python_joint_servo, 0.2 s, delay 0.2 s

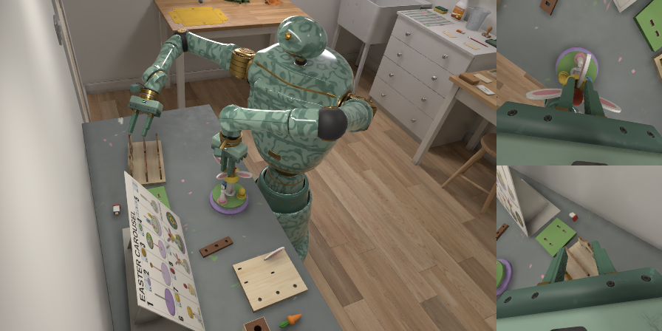R joints 112 94 -109 122 -116 42 5, 506 -391 188, 72 26 -65, 33 -94 -1, 43. L joints 124 6 -110 96 -93 84 59, 445 -24 186, 3 -1 -100, 0 -100 1, 17. Torso joints 280. Base. Camera 1162 489 1023, -63 -38 -68, -59 80 10
right.servo_j([1.958, 1.638, -1.903, 2.128, -2.030, 0.725, 0.082])
right.gripper.move(0.043)
left.servo_j([2.156, 0.109, -1.926, 1.680, -1.629, 1.462, 1.021])
left.gripper.move(0.017)
torso.move(0.280)
base.move(0.000, 0.000, 0.000)

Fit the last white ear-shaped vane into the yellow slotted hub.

right.servo_j([1.958, 1.637, -1.903, 2.129, -2.031, 0.726, 0.083])
left.servo_j([2.196, 0.241, -1.949, 1.719, -1.612, 1.496, 0.817])
